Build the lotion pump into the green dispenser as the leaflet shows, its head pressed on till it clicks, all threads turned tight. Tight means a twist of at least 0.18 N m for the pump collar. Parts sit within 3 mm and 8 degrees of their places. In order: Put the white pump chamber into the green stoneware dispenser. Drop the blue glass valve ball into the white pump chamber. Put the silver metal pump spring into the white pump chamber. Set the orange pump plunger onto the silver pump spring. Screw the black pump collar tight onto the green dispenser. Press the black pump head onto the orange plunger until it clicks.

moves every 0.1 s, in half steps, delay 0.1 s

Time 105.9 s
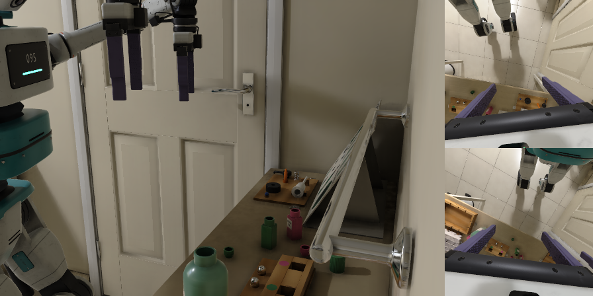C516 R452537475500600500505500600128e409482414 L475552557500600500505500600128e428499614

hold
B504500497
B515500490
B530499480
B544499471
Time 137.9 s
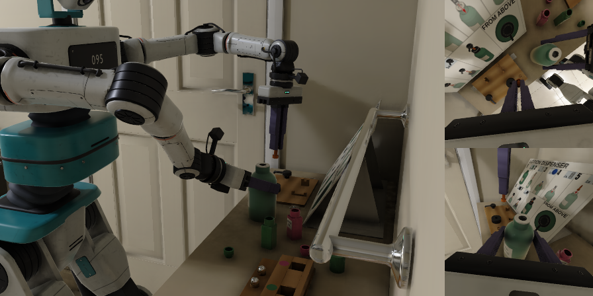C516 R528605521572542555561500421073e465530427 L537587546494600495421492439009e488516604

L466468413497500505500
L465480408495500504500
L468494416495500504500
L475502432
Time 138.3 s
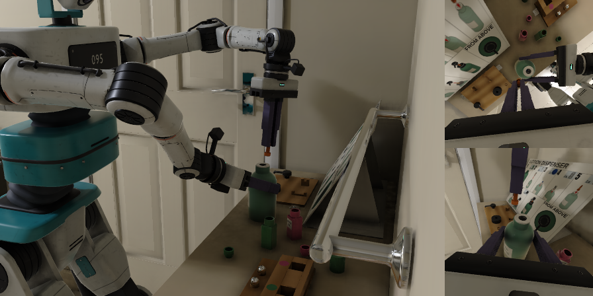C516 R528605521572542555561500421073e465530427 L529581526490599493422488439009e492513595

L486504457497500503500
L494502481
hold
hold
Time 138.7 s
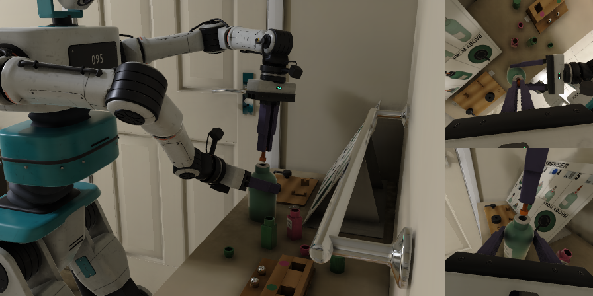C516 R528605521572542555561500421073e465529427 L526581519489599491422486439009e495513589

hold
L500510500
L501520502
L501518502
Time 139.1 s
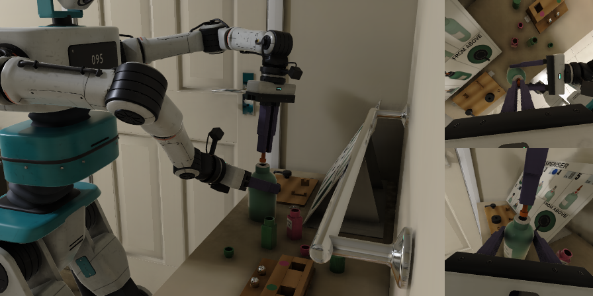C516 R528605521572542555561500421073e465530427 L526583519489599491422486439009e495513589

L501510502
L501504502502500496500
L503502503506500492500
L499502498509500486500
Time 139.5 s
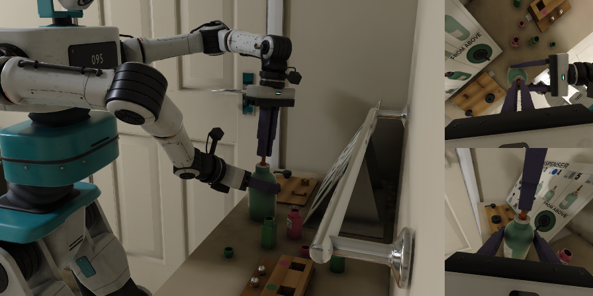C516 R528605521572542555561500421073e465530427 L526585519491599493421488439009e495514589

L496504495514500482500
L497504497511500488500
hold
hold
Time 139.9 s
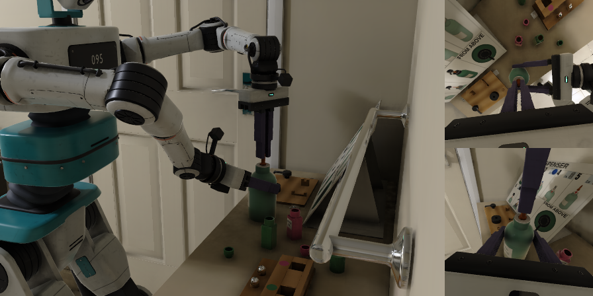C516 R528605521572542555561500421073e465530427 L526585518500600500421500439009e495512587

L500506500500500500513
L499514498
hold
L500504500
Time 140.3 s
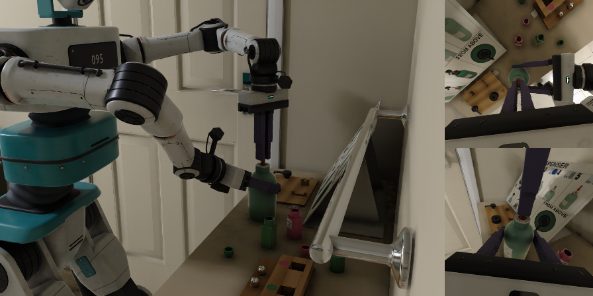C516 R528605521572542555561500421073e465530427 L525587518500600500421500439009e495513587

hold
hold
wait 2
L501472502498492501535
L502446509498484501500e492472507
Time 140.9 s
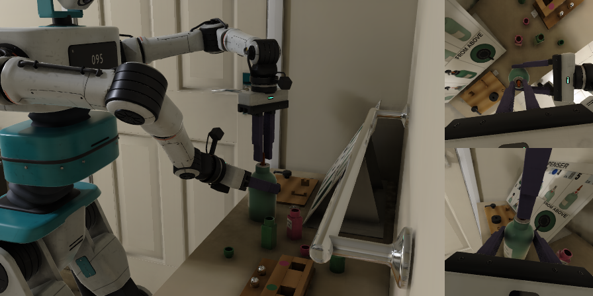C516 R528605521572542555561500421073e465530427 L525587518500600500421500439022e495513587

L513448542500474500500e484472530
L522472576500468500500e477488555
L525506592500466500500
L527536591501466502500
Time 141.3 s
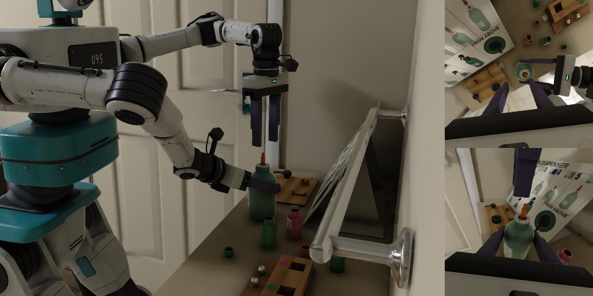C516 R528605521572542555561500421073e465529427 L528578527500600499433500426057e492508594

L525562582501466502500
L524576575500466500500
L521580572502466499500
L521580569502468499500
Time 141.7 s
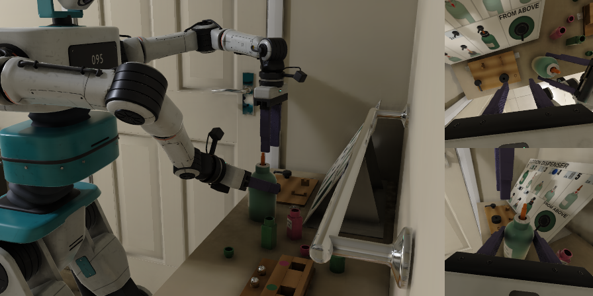C516 R528605521572542555561500421073e465530427 L533589546500600499455499411057e488514605

L517586562500466500500
L515588553500464500500e492530515
L511578533502472499500e498524504
L506562513502484499500e503522497
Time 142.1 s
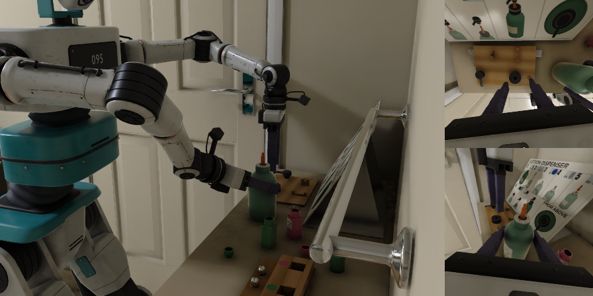C516 R528605521572542555561500421073e465530427 L537608559499600500480499402057e485522610

L501536502e502510493
L500512500500498500500
hold
L500498500
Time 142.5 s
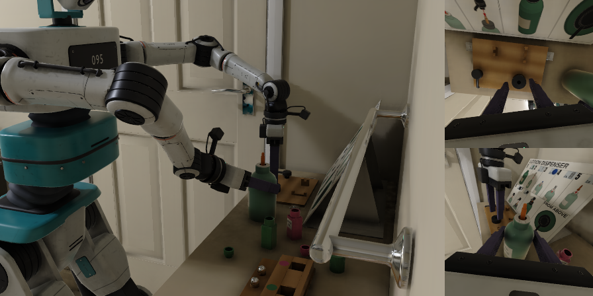C516 R528605521572542555561500421073e465530427 L538617561499600500487500401057e486525609

hold
hold
L502518499
L502536499
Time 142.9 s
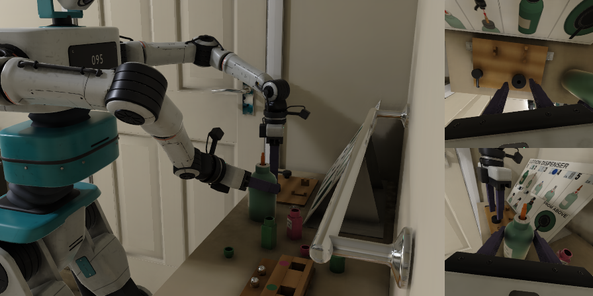C516 R528605521572542555561500421073e465530427 L538617561499600500487500401057e486524609

L500536500
L501524502
L501514502
L500506500
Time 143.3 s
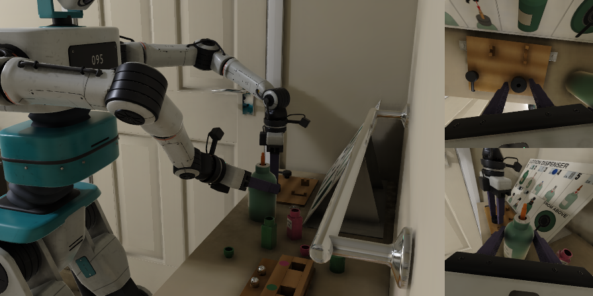C516 R528605521572542555561500421073e465530427 L538623561499600500487500401057e487527608

hold
hold
L500500500499500498460
L500500500500500500460
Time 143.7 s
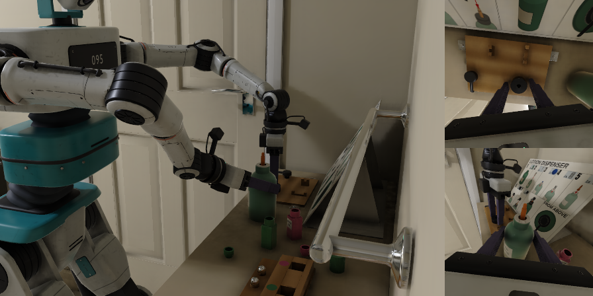C516 R528605521572542555561500421073e465530427 L538624561500600500487500401057e487528607

L500500500500500500460
hold
L501500502500500500460
L501500502500500500490
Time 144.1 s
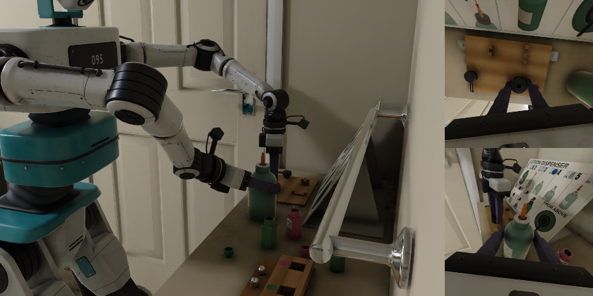C516 R528605521572542555561500421073e465530427 L538624561500600500487500401043e487528608

L502496499500500500490
L502474499500498500490
L499448496500494500500
L494428481500492500500
L490416461501490502500
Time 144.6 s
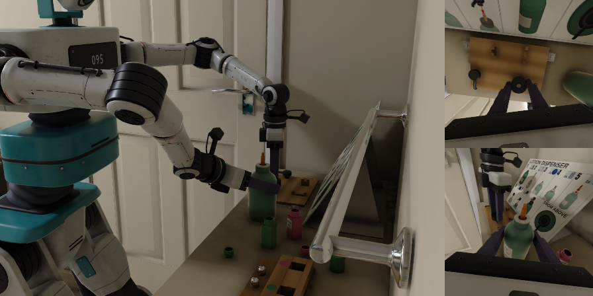C516 R528605521572542555561500421073e465530427 L538618561500600500489500401043e486525609

L486412448501488502500
L484416442501488502500
L482418441500490500500e513460472
L481418439498490501500
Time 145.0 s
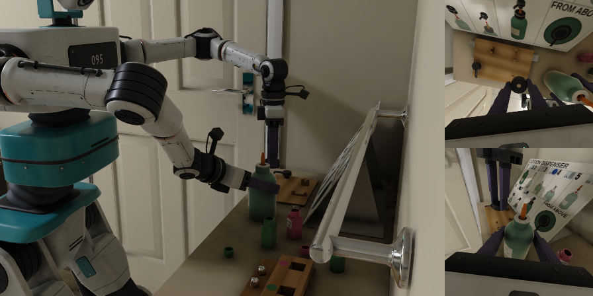C516 R528605521572542555561500421073e465530427 L535599550501600500498500400043e487518607

L481422436498488501500
L482430431500486503500
L478452418501488502500
L476474412500490500500
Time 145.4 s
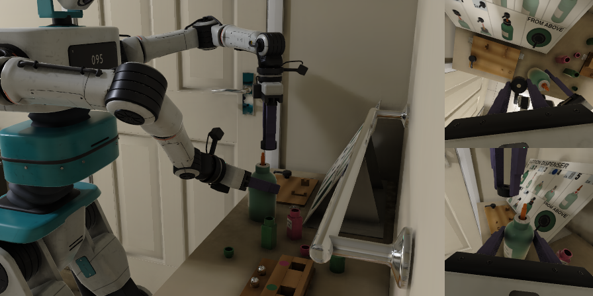C516 R528605521572542555561500421073e465530427 L531582536500600500507500400043e490510599

L478492424500492500500
L485502441498494501500
L492504467
hold
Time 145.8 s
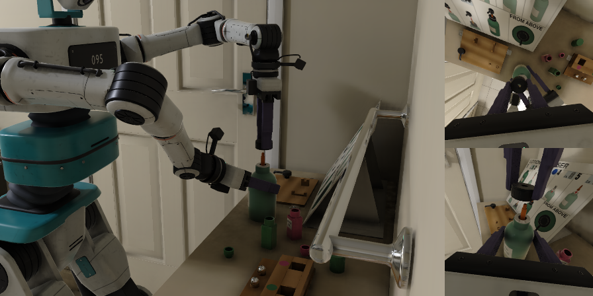C516 R528605521572542555561500421073e465530427 L526579520500600501513501401043e494508587

hold
hold
L500518500
L499534498e502506499
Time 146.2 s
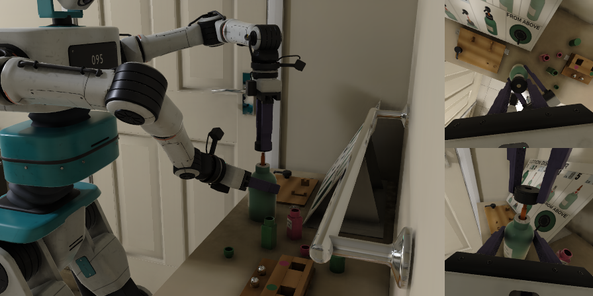C516 R528605521572542555561500421073e465530427 L526579518500600500513500401043e494508587

L499536498
L500528500
L500524500
L500518500
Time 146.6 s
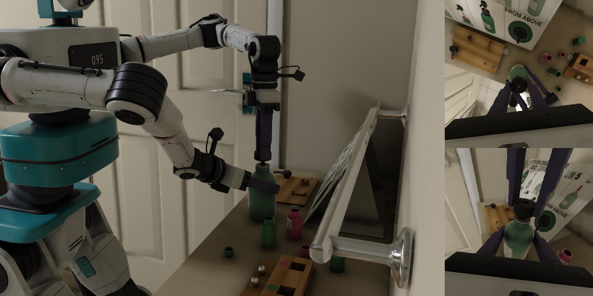C516 R528605521572542555561500421073e465530427 L525586518500600500513500401043e495510586

L500510500
hold
hold
hold
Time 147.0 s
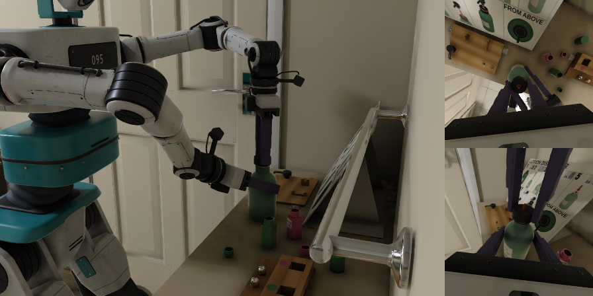C516 R528605521572542555561500421073e465530427 L525588518500600500513500401043e495511586

L503506500500456500500
L504510502500412500500
L503510503500398500500
L501508502500398500500
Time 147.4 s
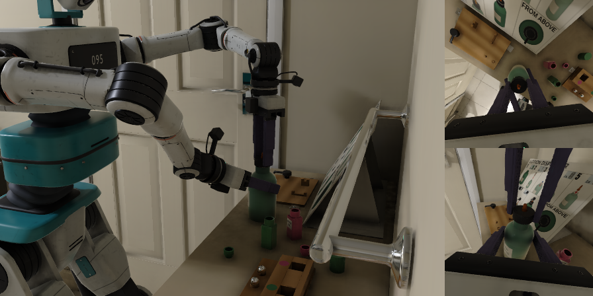C516 R528605521572542555561500421073e465530427 L526589518500600500544500410043e495511586

L500506500502398499500
L499508498500398500500e499488496
L500510500500396500500
L500510500500404500500
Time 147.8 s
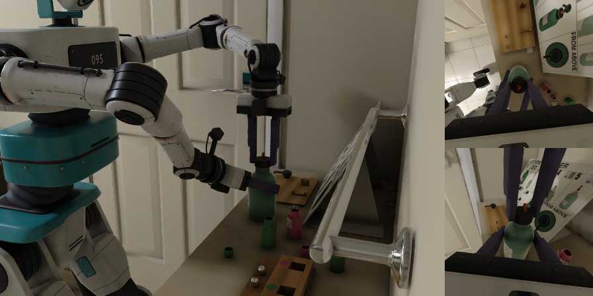C516 R528605521572542555561500421073e465530427 L526590519500600500591500458043e495509586

L500510497500440500500
hold
hold
hold
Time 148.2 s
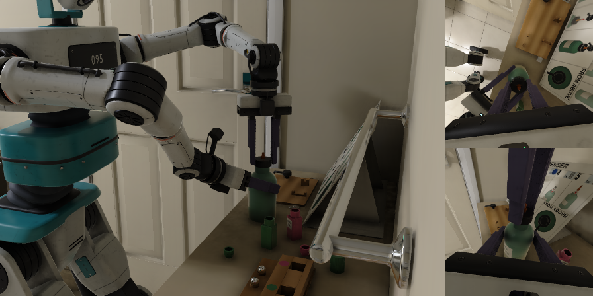C516 R528605521572542555561500421073e465530427 L526590519500600500599500513043e495508585

L502508499500542500500
L500508497500586500500
L500506500500602500500
L500500500499588498500
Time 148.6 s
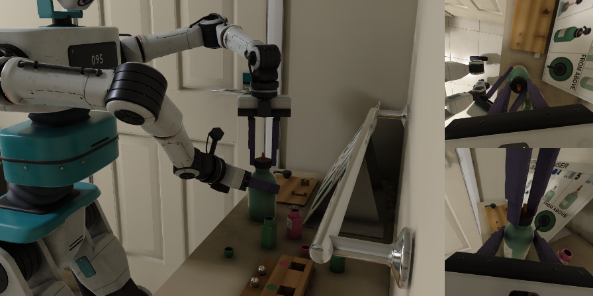C516 R528605521572542555561500421073e465530427 L526591518500600500598500482043e495509585

L500500500499516498500
L500500500500438500500e499488496
L500500500501404502500
L502500499500406500500
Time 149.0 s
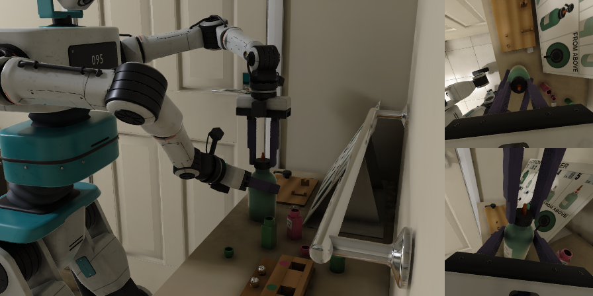C516 R528605521572542555561500421073e465530427 L525591519500600500595500468043e495509586

L502500499500442500500
L500500500498480501500
L500500500
hold
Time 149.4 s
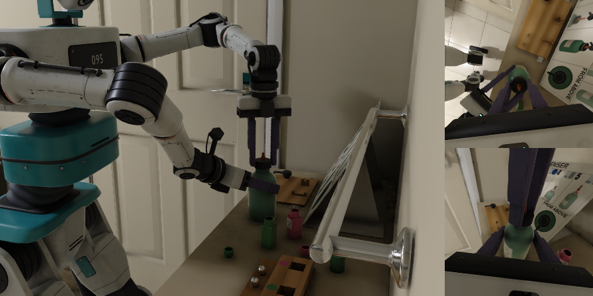C516 R528605521572542555561500421073e465530427 L525590518500600500599500513043e495508585

L500502500
L500508500
L500514500500508500500
L500512500500542500500
